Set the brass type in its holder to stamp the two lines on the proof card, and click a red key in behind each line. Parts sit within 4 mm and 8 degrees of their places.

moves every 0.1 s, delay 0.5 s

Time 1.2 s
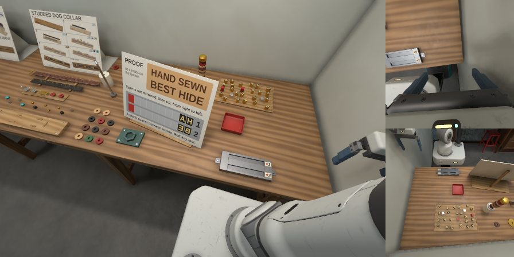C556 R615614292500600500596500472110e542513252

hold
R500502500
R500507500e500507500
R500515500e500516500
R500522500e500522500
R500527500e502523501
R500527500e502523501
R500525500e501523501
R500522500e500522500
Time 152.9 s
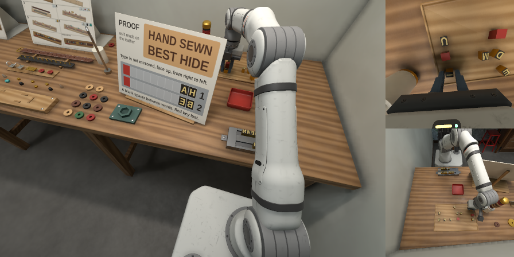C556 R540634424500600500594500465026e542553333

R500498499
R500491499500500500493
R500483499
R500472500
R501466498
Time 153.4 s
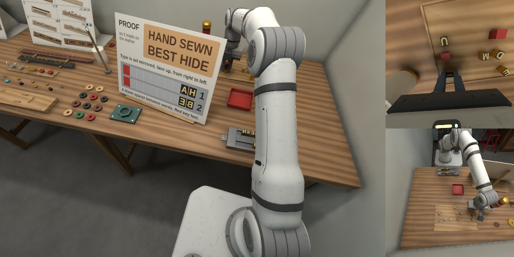C556 R540634424500600500594500465017e542553333

R504473491500502500500
R508486482500505500500
R514496467500510500500
R519498452500514500500
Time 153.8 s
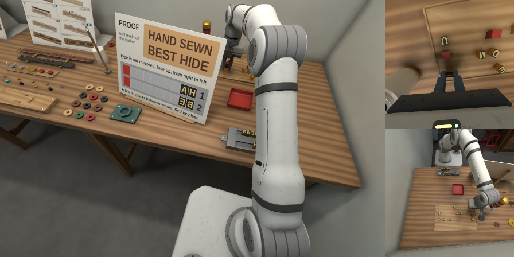C556 R540629423500600500594500465017e542552332

R521498438500518500500
R520499432500522500500
R517500429499525500500
R514500427499526500500
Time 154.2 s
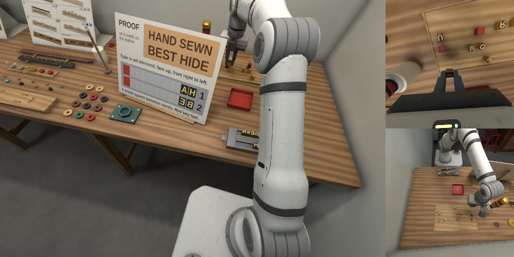C556 R542621419500600500592500461017e542547328

R509500427499528500500
R504499426499530500500
R500499426499531500500
R497499426499532500500
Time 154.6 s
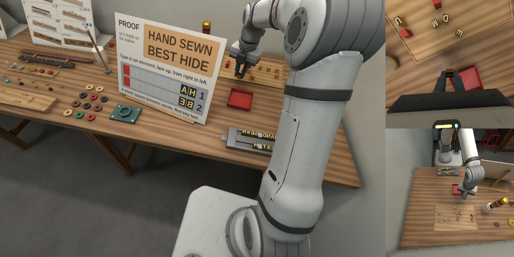C556 R550620394500600501578500438017e546530309

R493500427499533500500
R491500429499534500500
R489499434499531500500
R489499443500527500500
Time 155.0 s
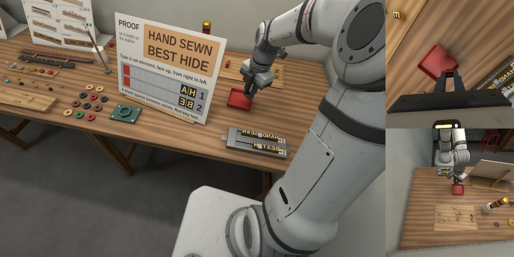C556 R553620364500600500548500412017e547518285

R492502459500520500500
R495505475499513500500
R497510489499506501500
R498514497
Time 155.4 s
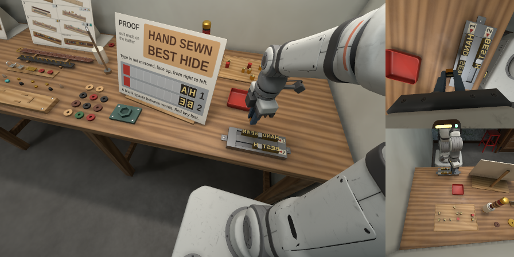C556 R550621335500600500503500400017e545513259

R500513500
R500508501
R500503500
hold
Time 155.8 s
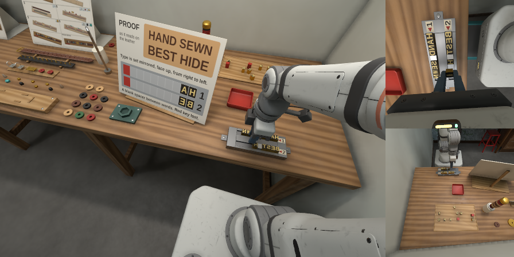C556 R547622320500600500478500402017e544513241

hold
hold
R501502500
R502505500
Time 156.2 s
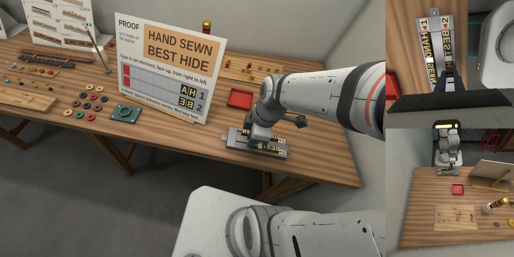C556 R547626319500600500478500403017e544513243

R502507500
R501506500
R501506500
R501506500
R503505500
R504502499
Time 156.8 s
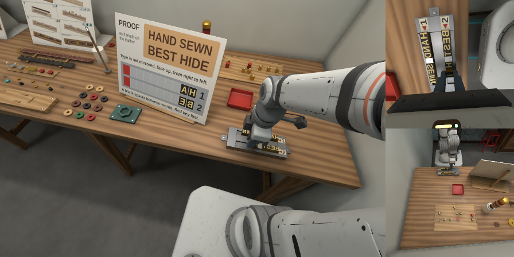C556 R547627319500600500478500402017e544513244

hold
R501500500500500499500
hold
hold
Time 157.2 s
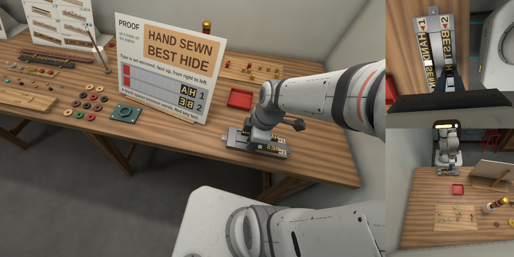C556 R548630319500600500478500402017e544513246

R501500500500500500510
R501500500500500500506
hold
hold
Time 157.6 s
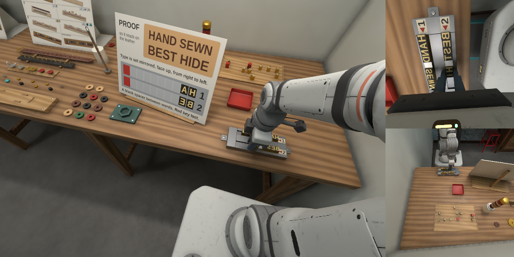C556 R549631319500600500478500403017e544513247

hold
hold
hold
hold
R499499500
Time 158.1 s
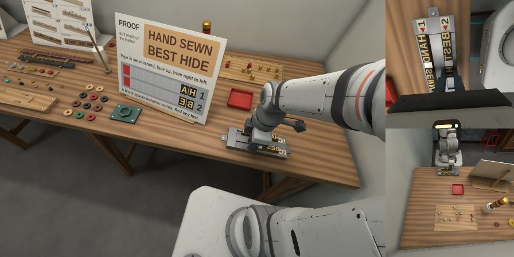C556 R549631319500600500478500403017e544513247

R500495499
R500490500
R500484502
R501482506500501500500
R503486516500503500500
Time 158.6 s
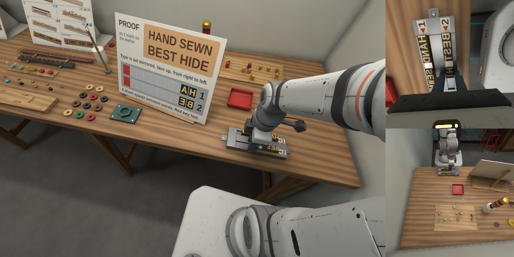C556 R549631319500600500478500403023e544513247

R505492529500505500500
R508498545499508500500
R511500557500510500500
R512500566500511500500
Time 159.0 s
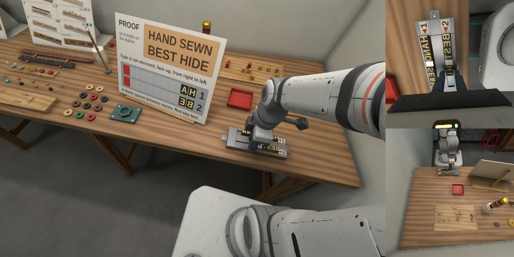C556 R549627319500600500478500403023e544513244

R512500569501511500500
R512500571501512500500
R513500571501512500500
R513499571500512500500
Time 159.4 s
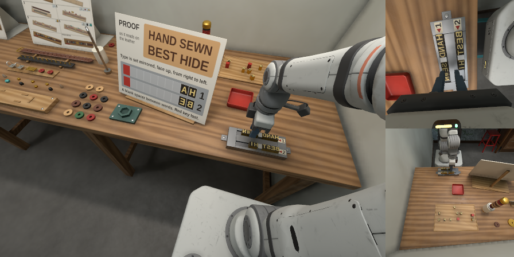C556 R551623330500600500471500404023e544513253

R513499570501512500500
R513500570501512500500
R513500570501512500500
R513500571501512499500
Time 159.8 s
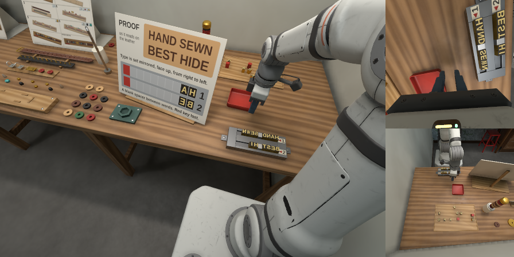C556 R556623357500600500456500410023e547516278

R512500569501511499500
R511501563501510500500
R510503554501509500500
R507507538501507500500
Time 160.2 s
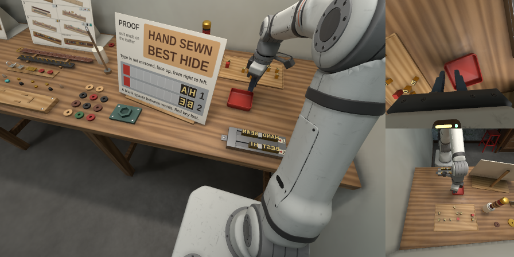C556 R561623386500600499442499419023e550526302

R503509523501504500500
R501508511
R501505505
hold
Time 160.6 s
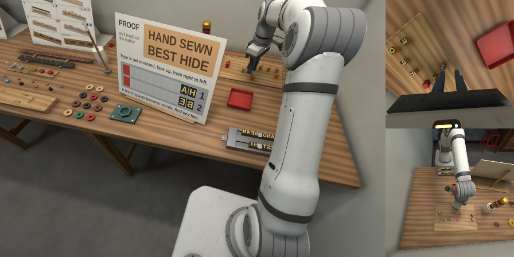C556 R566624413500600499430500429023e554543324

hold
hold
hold
R500502499500501500500
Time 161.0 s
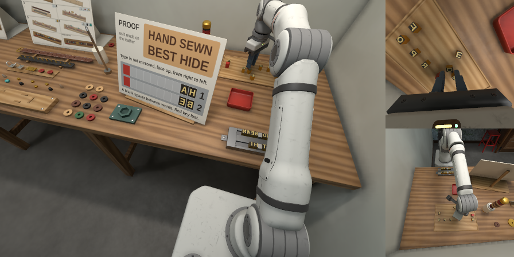C556 R568627425500600500425500434023e555554333

R499505498500502500500
R499510498
R500514499
R500513500
R500508500
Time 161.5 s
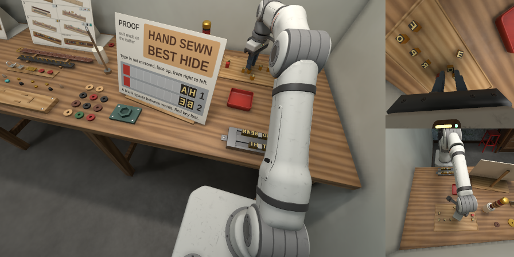C556 R568628425500600500425500434023e555554334

R500503500
hold
hold
R500500499
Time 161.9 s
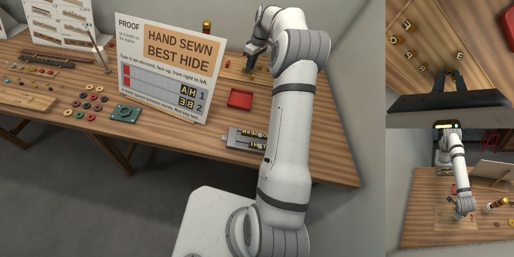C556 R568632425500600500424500435023e555555334

hold
hold
R500499500500500500487
hold
hold
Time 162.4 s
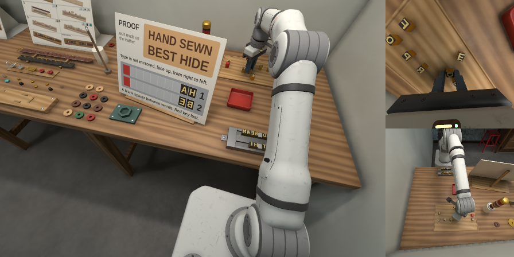C556 R568634425500600500424500435023e555555334

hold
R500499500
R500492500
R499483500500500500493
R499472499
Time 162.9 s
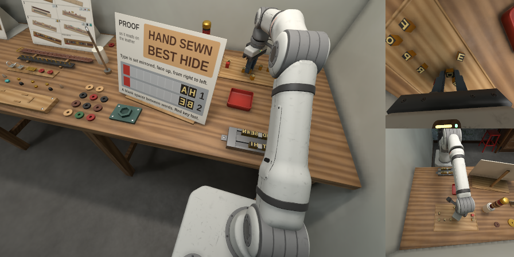C556 R568634424500600500424500435019e555555334

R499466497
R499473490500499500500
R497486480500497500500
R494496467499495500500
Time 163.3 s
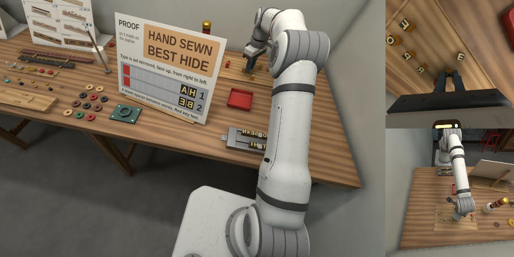C556 R568633424500600500424500435017e555555334

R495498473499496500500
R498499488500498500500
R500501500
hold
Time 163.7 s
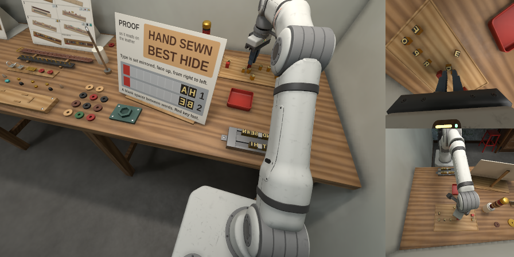C556 R568621423500600500424500435010e555551331

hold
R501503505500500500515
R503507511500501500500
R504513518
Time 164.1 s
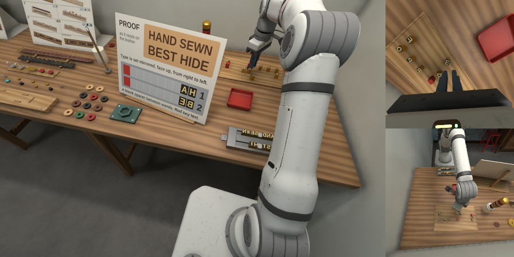C556 R566620414500600500428500431010e554542324

R505517521500501500500
R504516519500501500500
R503510515
R502504508
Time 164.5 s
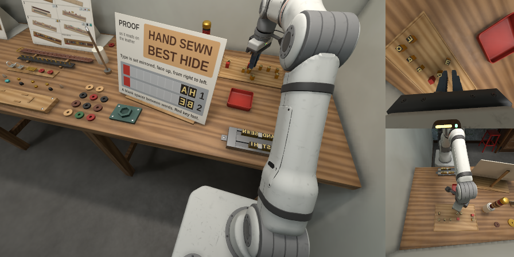C556 R566621415500600500428500431010e554543324

hold
hold
hold
hold
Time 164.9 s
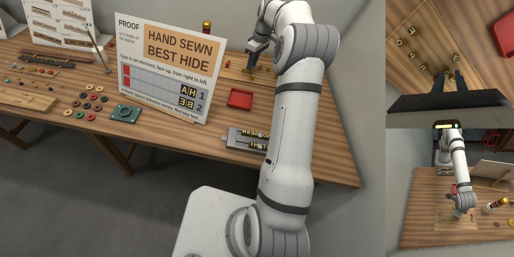C556 R568627422500600500427500432025e555551331

hold
R500501500500501500500
R500504500
R500510500
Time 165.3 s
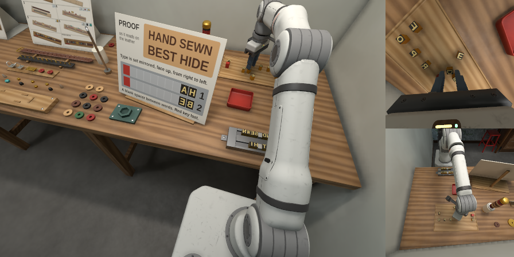C556 R568628424500600500427500432025e555554333

R500514500
R500513500
R500508500
R500504499
hold
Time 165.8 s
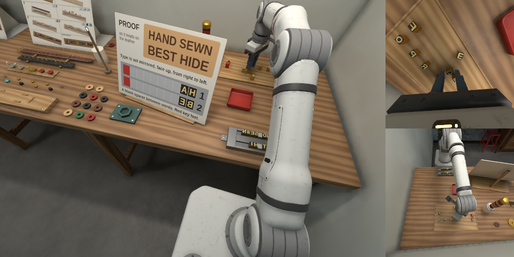C556 R568629424500600500426500433025e555554333

R500500500
hold
R500499500500500500485
hold
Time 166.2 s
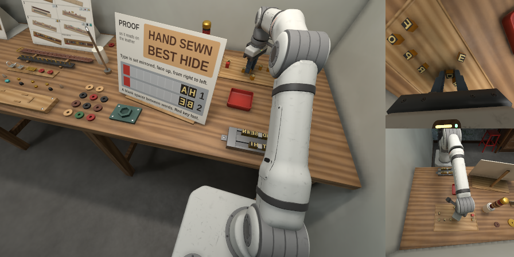C556 R568633424500600500426500433025e555555334

hold
hold
R500499500
R500492500500500500493
R500483500
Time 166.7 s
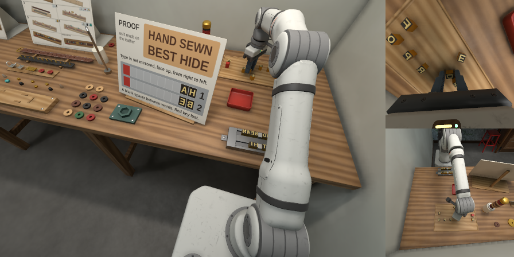C556 R568634424500600500426500433025e555555334

R499472499
R499466497
R498473490500498500500
R497486480500497500500
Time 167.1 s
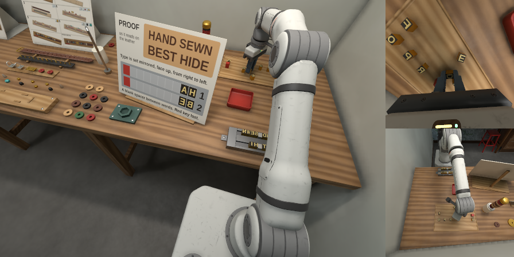C556 R568633424500600500426500433017e555555334

R493495464500495500500
R490498449500492500500
R488498437500490500500
R487499431499489500500
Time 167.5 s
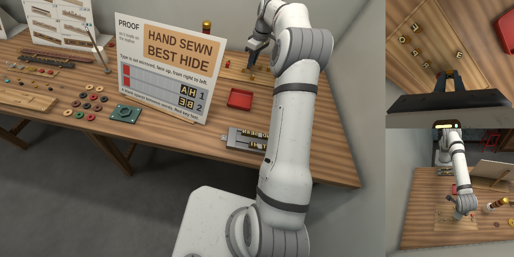C556 R568624424500600500426500433017e555553332

R486500428499489500500
R485500427499489500500
R484500427499489500500
R483499427499488500500
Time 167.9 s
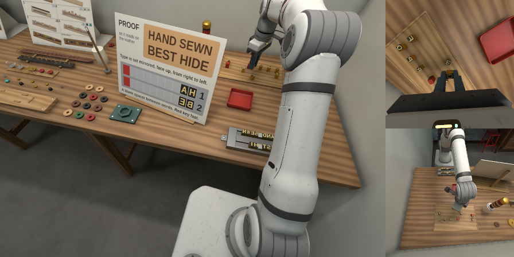C556 R566620411500600501431500427017e553540321

R482499427499488500500
R482499428499488500500
R481500429499488500500
R481500430499488500500
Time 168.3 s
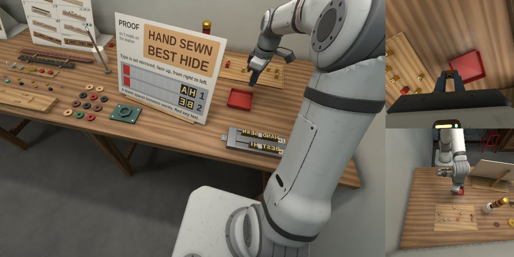C556 R560620382500600501443501418017e550523297

R481500436499488500500
R483500445499489501500
R487502461499492501500
R492505475499496500500
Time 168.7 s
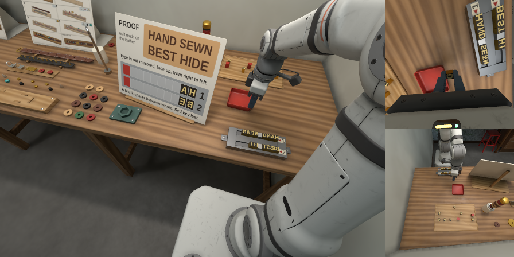C556 R553620353501600501458501409017e546515272

R496510489500498500500
R499514496
R500512500
R500508500
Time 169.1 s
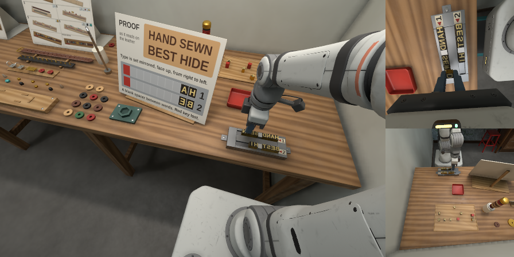C556 R546621327501600501473501404017e544513247

R500503501
R500501500
hold
hold
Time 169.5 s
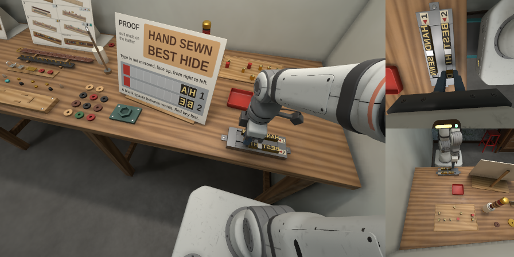C556 R543624320500600501478501403017e544513242

R502502500
R504504499
R504506499
R502506500
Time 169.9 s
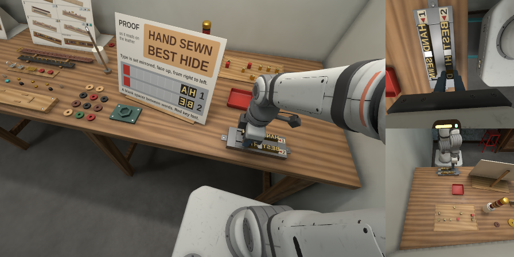C556 R544627320500600501478501403017e544513244

R501506500
R501505500
R500504500
R500503500
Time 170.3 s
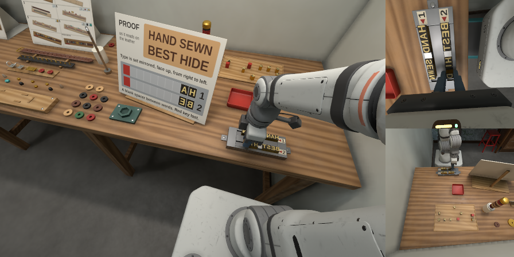C556 R544628320500600501477501403017e544513244

hold
R500501500
hold
hold
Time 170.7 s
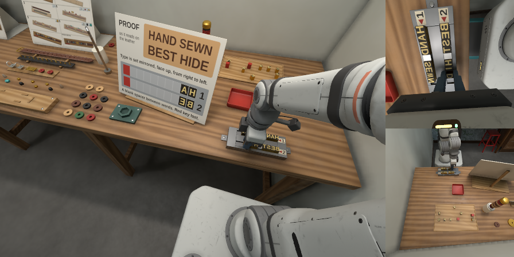C556 R545630320500600501477501403017e544513246

R500500500
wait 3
R500500500500500500510
R500500500500500500509
hold
hold
R500498500
R500495500
R500490501
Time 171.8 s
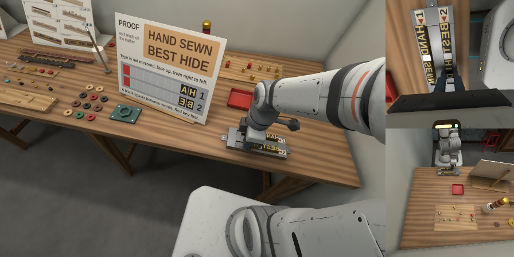C556 R545630320500600501477501403019e544513247

R501484503
R503483509499498500500
R506488522499496500500
R509495537500494500500
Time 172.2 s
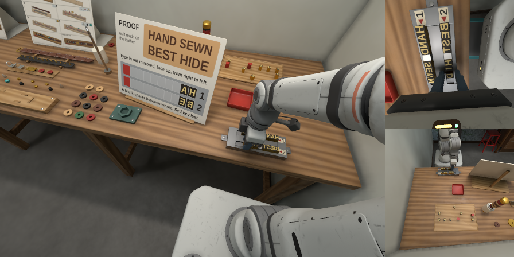C556 R545630320500600501477501403026e544513247

R513499551500491500500
R516499560500489500500
R518500566500489500500
R518500567501489500500
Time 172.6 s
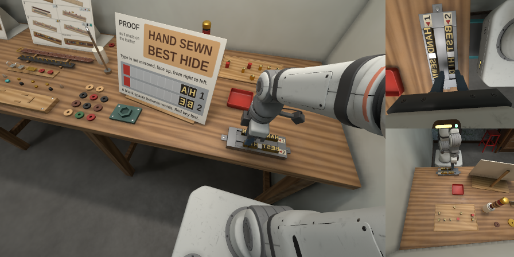C556 R546624322500600500479500402026e544513244

R518500567501489500500
R518500568501488499500
R517500568500488499500
R517499568501488500500
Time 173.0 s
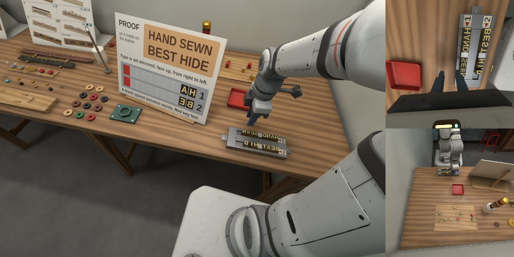C556 R551623343500600500492500400026e545513262

R518499567501489500500
R518500565501489500500
R515502561501489500500
R513505552501491500500
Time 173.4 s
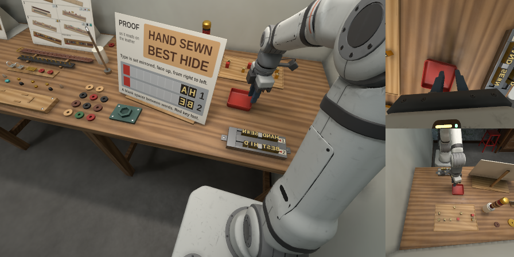C556 R558623371500600500508500400026e548519287

R510508536501494499500
R506509521501496499500
R502507509
R500504503
